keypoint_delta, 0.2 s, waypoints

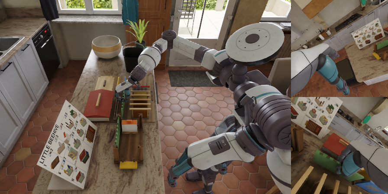R -149 924 1013, 0 100 0, -100 0 -1, 8, tips 22 42 153, 30 72 155, 6 70 155. L 153 494 248, 0 100 0, 99 0 14, 119, tips 21 14 152, 30 -130 154, 6 -130 154. Base. Camera 1986, 1 66 75, 100 -2 0

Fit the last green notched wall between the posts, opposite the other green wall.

R501502499494499500505499500t500501500i500495500m500497500 L500500500 B500500500
